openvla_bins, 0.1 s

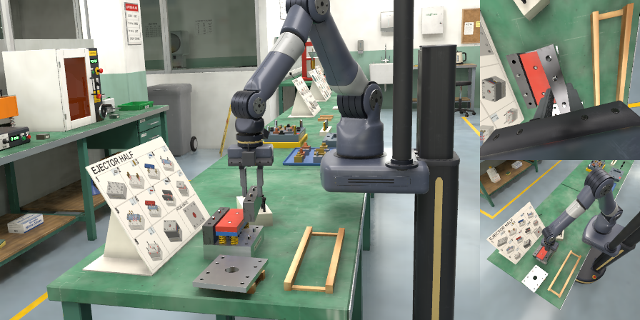R 32 81 1396, 5 98 21, 99 -1 -15, 28. Base. Camera 531, -5 -98 -21

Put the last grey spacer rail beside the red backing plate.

128 132 130 128 133 129 1 128 128 128
